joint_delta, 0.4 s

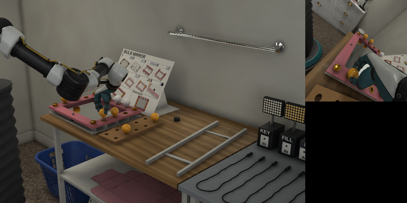R joints 1 57 94 88 -73 -61, 391 -422 93, 0 0 -100, 50 86 0, 27, tips 18 25 124, 23 67 125, 4 66 125, -10 43 56, -22 42 51. Torso joints 398. Base. Camera -1273 -1165 779, 90 27 -34, 29 -96 -1

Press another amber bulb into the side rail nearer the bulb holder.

R502491493493498494485t502538484i498481493m502479490r500500500l500500500
